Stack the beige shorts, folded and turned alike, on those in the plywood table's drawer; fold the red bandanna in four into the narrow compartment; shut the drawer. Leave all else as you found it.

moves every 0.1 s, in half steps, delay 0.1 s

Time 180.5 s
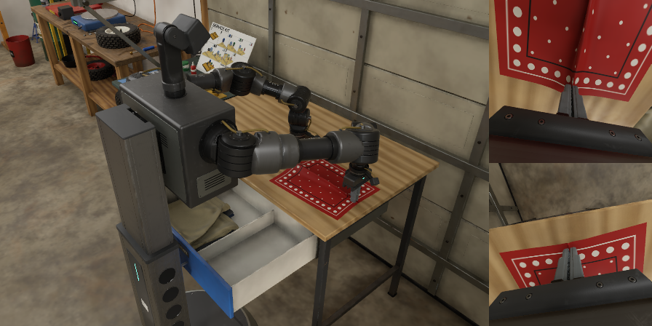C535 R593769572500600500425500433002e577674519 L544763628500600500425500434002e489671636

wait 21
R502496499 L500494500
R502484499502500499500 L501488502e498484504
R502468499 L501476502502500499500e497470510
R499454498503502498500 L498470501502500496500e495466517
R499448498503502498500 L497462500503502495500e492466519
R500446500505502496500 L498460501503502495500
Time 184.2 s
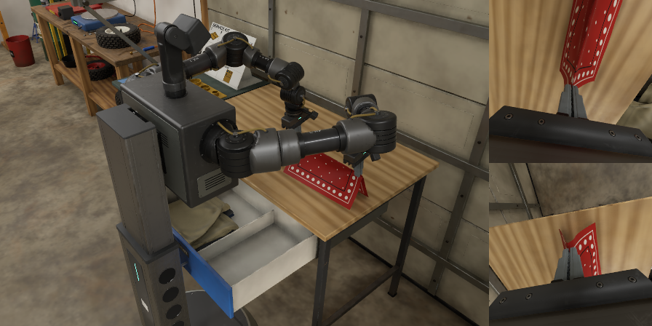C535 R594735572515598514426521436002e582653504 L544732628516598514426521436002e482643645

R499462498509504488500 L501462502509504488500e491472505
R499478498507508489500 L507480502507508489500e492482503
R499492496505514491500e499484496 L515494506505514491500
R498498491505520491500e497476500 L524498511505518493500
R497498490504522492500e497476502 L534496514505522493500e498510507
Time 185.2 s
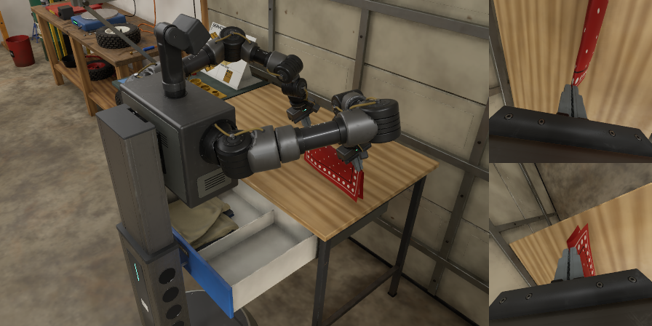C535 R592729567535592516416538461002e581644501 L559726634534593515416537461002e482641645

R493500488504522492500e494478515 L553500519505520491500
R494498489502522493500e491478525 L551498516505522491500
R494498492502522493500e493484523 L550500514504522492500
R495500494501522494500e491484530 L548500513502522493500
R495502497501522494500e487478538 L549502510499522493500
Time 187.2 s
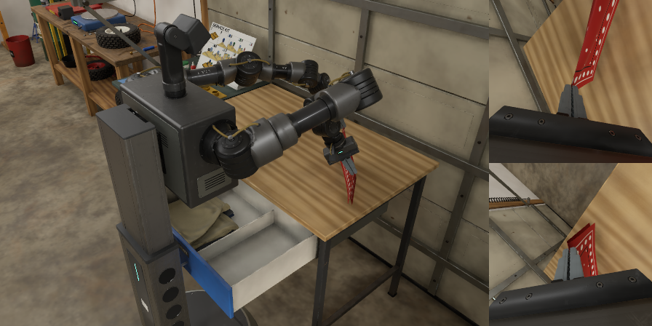C535 R587731565551586497414551505002e572633526 L592728640551586497414551505001e494657626

hold
hold
hold
hold
hold
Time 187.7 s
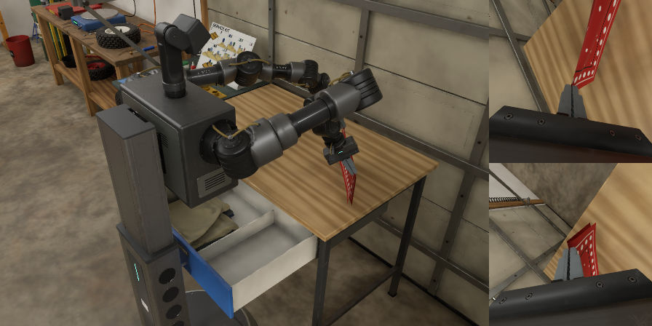C535 R587731565551586497414551505002e572633526 L592728640551586497414551505001e494657626

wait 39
R494506499 L494508499
R490512500 L490514500
R483520501e495508517 L484522500
R478522505 L477524500
R472524504 L472526499
R470522504501500502500 L467522500
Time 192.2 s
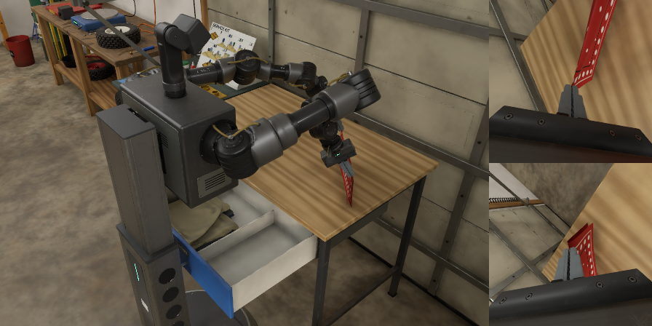C535 R584735565551586497414551505002e571636529 L588732640551586497414551505001e491657634

R468518502500500503500 L466520502
R467516500 L464520500500500503500
R467518500500500503500 L464522503
R468520502500500503500 L466522502500502503500
R470522501501500504500 L465524504501502504500
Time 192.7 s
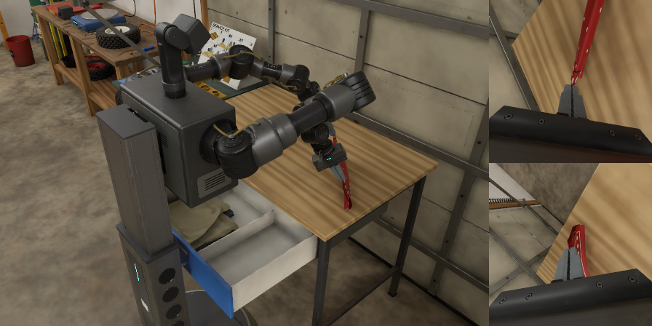C535 R577740566550587497413550505002e569639534 L580737641550586497414550504001e485656643

R470522501501500504500 L467524500499500506500
R470524501501500504500 L467526500499500506500
R471524502501500504500 L469526499499500506500
R471524502501500504500 L468526502501500504500
R471524502499500506500 L468526502501500504500
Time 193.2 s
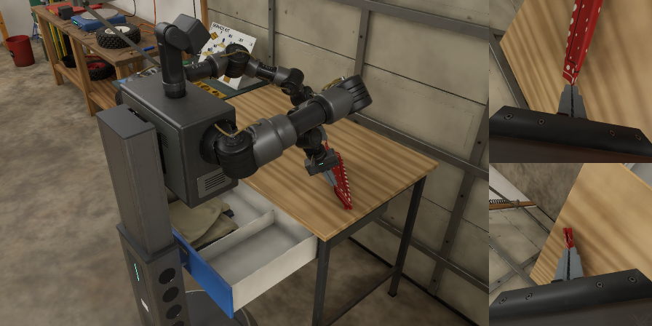C535 R570745566547588498412547505002e568644537 L573743641547588497412547505001e482658647

R473526501499500506500 L468528502501500504500
R473524501 L468528502501500504500
R473526501501500504500 L468528502499500506500
R470526501501500504500e491516517 L468528502499500506500
R471524502501500507500 L468528502499500506500
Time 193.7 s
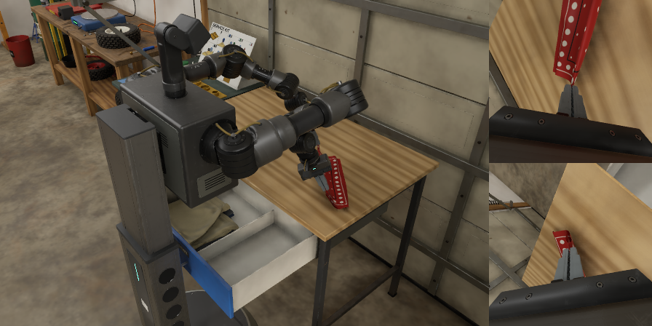C535 R563751566543590498410543505002e567649541 L565750642543590498410543505002e479660651

R471524502501500507500 L470526501501502504500
R471524502501500507500 L468526502501500507500
R472526499501500507500 L470526501501500507500
R472526499501500507500 L468528502501500507500e497504505
R473526501501502507500 L468528502501500507500
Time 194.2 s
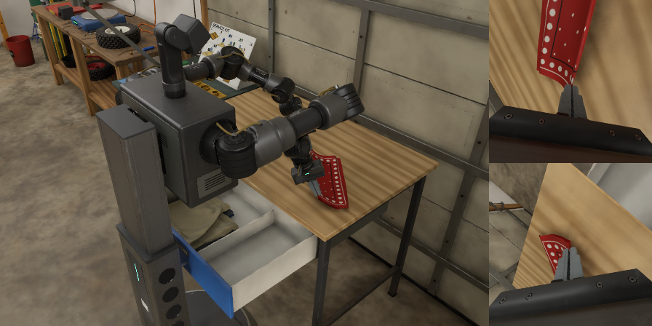C535 R556757567538592498408538505002e566653543 L558756642539592498408539505002e477662654

R471524502501500507500 L468528502502500509500
R470524504501500507500 L467526500502500509500
R468524502502500509500 L466526502499502508500
R470522501502500509500 L466524502499500508500
R472518499500500510500 L467522503499500508500
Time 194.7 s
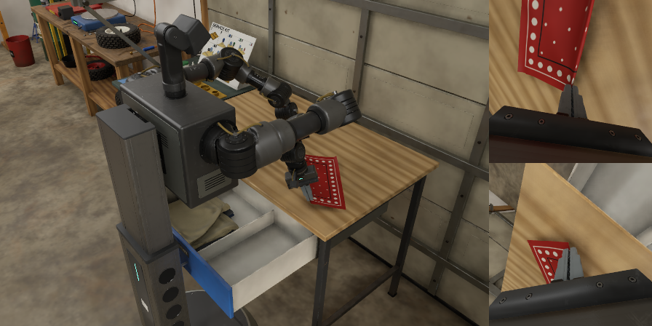C535 R549764567532595498405532505002e565659544 L549764642532595498406532505001e476664655

R473516501499500508500 L473518501502500509500
R478512502501500507500 L478512502
R483508501 L484508500501500504500
R492504499
hold
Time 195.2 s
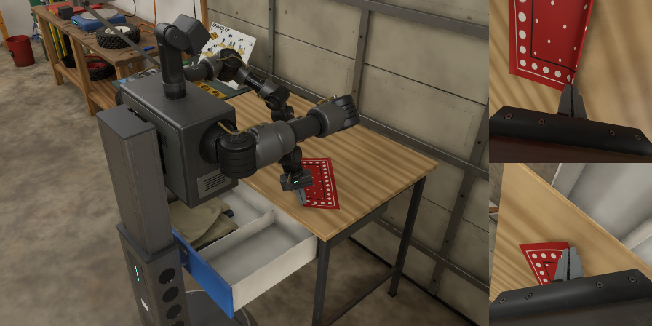C535 R544766568528596499404528505002e565661545 L545767643528596498404528505001e475665656

hold
hold
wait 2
R501498502
hold
hold
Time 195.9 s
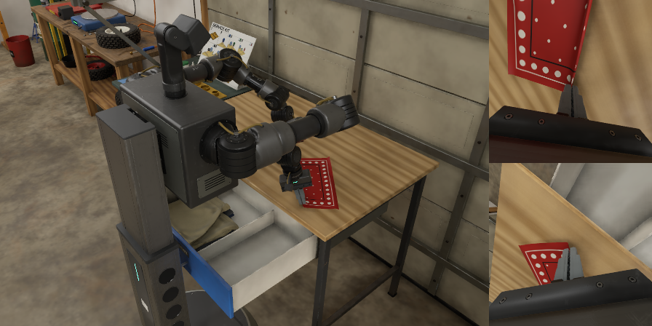C535 R544766568528596499404528505002e565661544 L545767643528596498404528505001e475665656

hold
hold
R500500500500500500516 L499500498500500500517
hold
hold
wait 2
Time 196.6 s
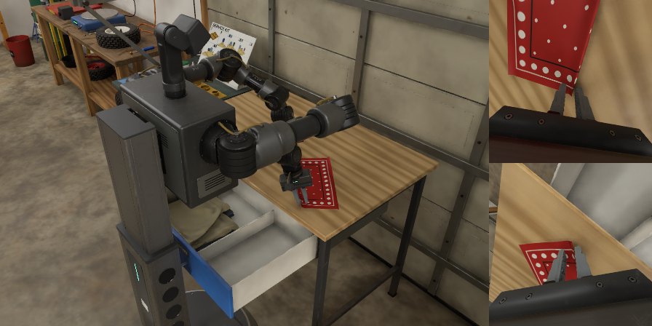C535 R544766568528596499404528505018e565661544 L544767642528596498404528505018e475665656

hold
R499498498500500500505 L498498501501500502505
R497492500500500503500 L496490501501500504500
R493484501501502507503 L493482501501502507500
R493478501501502507500 L493476501
R492476499501500507500 L490474500499500506505
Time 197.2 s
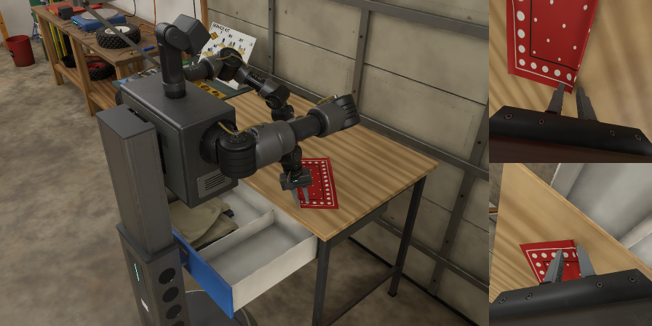C535 R543765568525597498403525506026e566659543 L544765643525597499403525506023e475662655

R490476500 L490474500499500506500
R490476500501500504504 L490474500499500506500
R493478501501500504500e502476496 L493478501501500504500
R496482501 L496484501
R497488500500500503500 L497490500501500502500
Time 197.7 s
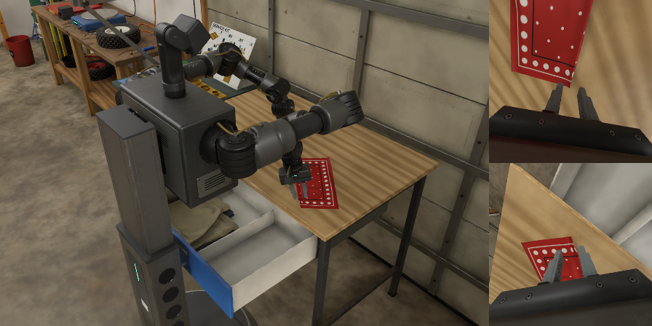C535 R542759568521598499402521506030e567654542 L542758643521598499402521506028e475658656

hold
hold
R498500501
hold
hold
R511500504500494500500 L496498495498494501500
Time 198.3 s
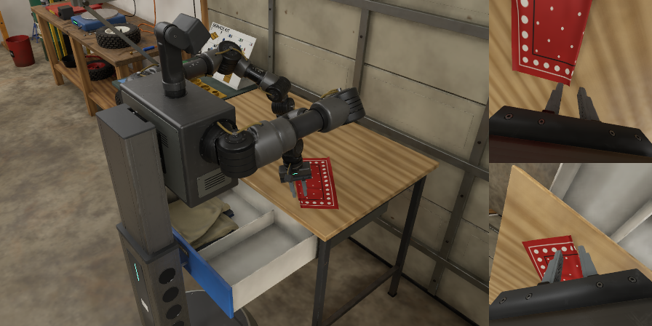C535 R541758568520598499402520506030e567654541 L541758643521598499402521506028e475658656

R525498509500486503503 L493498488498486501503
R542496515500476503500 L487496480498476504500
R553494519501470504504 L483496475497470505505
R556494522501466504500 L485494471497468505500
R556494522499464506500 L485496471495466504500
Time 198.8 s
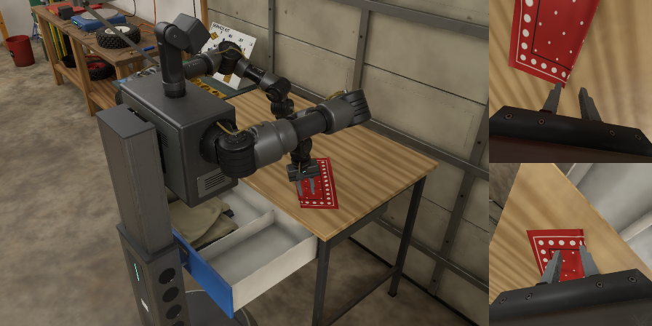C535 R551757571518598502402518487034e571653534 L538757639518598500403518487033e475658656

R551496526499464506500 L486496470495466504500e506498495
R549496527499464506503 L486496473495464504503
R547496527501466504500 L491496472497466505500
R544496524501466504500e504492489 L492498471497466505500
R540498525501466504500 L494500469497466505500
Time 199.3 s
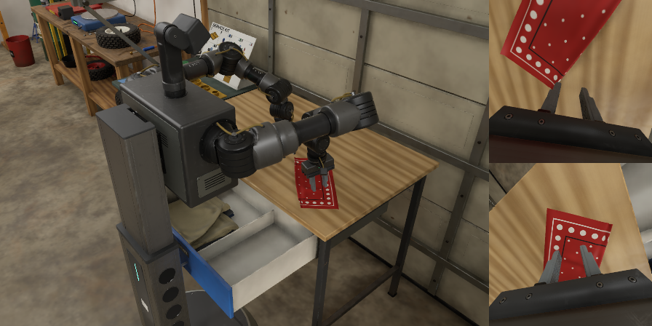C535 R562756578512599506410513460037e574651528 L536756632515599502410514459036e477658654

R537498524501464504503e504502492 L495500471495466504504
R534498524501464504500e502506496 L498498471495466504500
R531500524498464504500e502508499 L499500473495466504500
R530500525498466504500e494500512 L505500471497466502500
R528500529498466504500e490500520 L506500472496466501500
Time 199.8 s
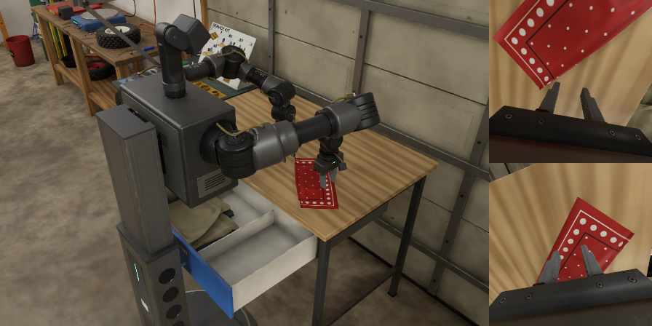C535 R570756583506600508425510435040e574652528 L535756625511599502425510435040e480661650

R526502530498466504500 L508502468496466501500
R525500531497464502503 L508500468494464499500
R523502533497464502500e487512528 L510502464494466499500
R522502534497464502500e487520528 L513502464494466499503
R517504535497466502500 L514504463496466501500
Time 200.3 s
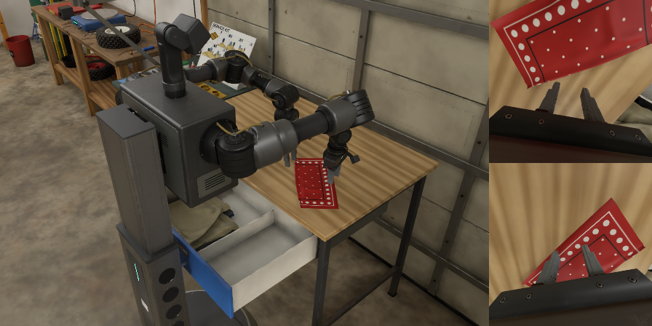C535 R577757592500600506449506414043e571653535 L538757616511599501449507414043e483664646

R514504534497466502500 L517506464496464501500
R509506531497466502500e480520536 L517506466496464501500
R505506529498466504500e481528530 L517506466494466499500
R497508525498466504500 L517508466494466499500
R493510523497466502500 L519508470494466499500
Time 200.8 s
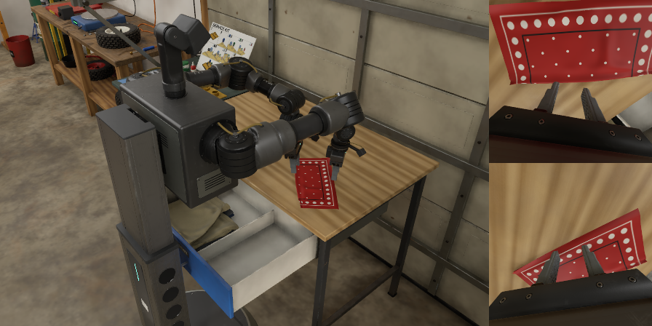C535 R578758599496600504473502404043e566658543 L542758609510599500473503404043e487668639

R488516520496468501500 L519514475496468501500
R485520520497472500500e475528527 L518520481496472501500
R486522514497478500500 L513524487497478500500
R489518509498484501500 L511518491499486498500
R494510505 L505510493500492500500
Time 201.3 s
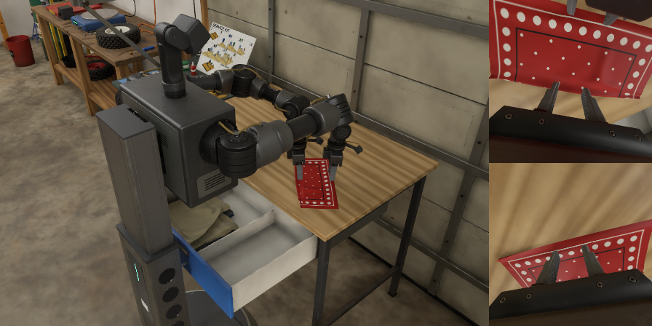C535 R575763602494600500495500400043e560663550 L546763604510599499494500400043e490673634

hold
hold
L500500500
hold
R500504500 L500504500
R500508500 L497508500
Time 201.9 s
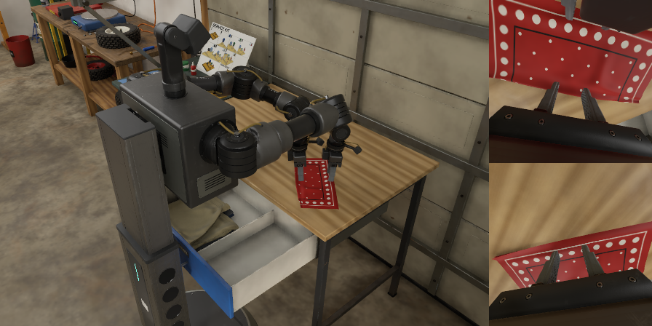C535 R575763603494600500495500400043e560664550 L546763604510600500495500400043e490674633

R500514500 L497514500499500498500
R500516500502500499500 L496516501
R500516500 L496516501
R500512500 L496514501
R500508500
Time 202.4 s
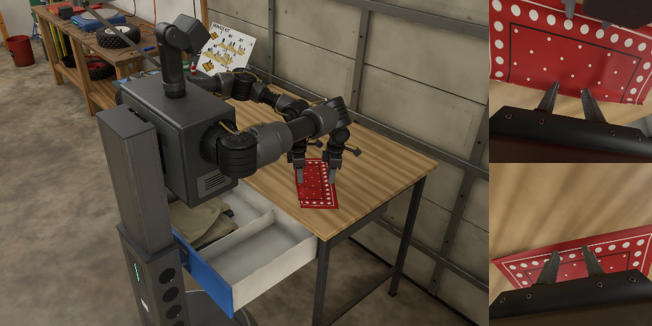C535 R575766603495600501495500400043e560666550 L545766604510599499495499400043e489676633

L498504501
hold
hold
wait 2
R500502500 L502502499
R500504500 L502504499
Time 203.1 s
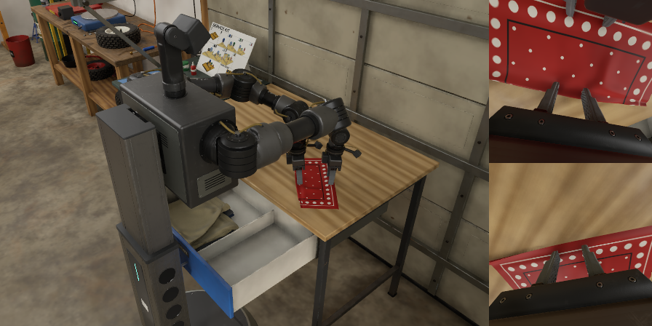C535 R575767603495600501495500400043e560667551 L545767604510599499495500400043e489677633

R500506500 L500506500
R500506500 L500506500
R500508500 L500506500
R499508498 L502506499
R499506498 L500506500
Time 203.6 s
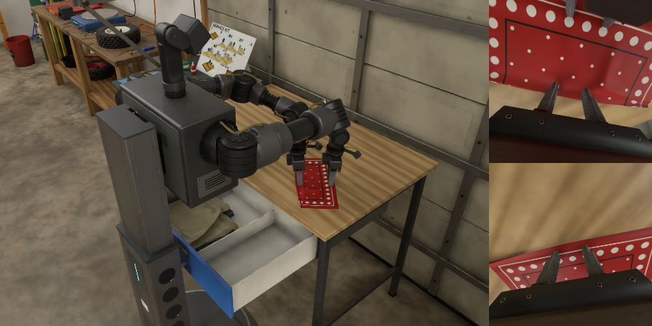C535 R575769603495600501495500400043e559668551 L545769604510599499495500400043e489678633

R499506498500500500497 L500506500502502499497
R500508500 L500508500
L500508500500500500500
R500506500
R500506500500500500497 L500506500498500501496
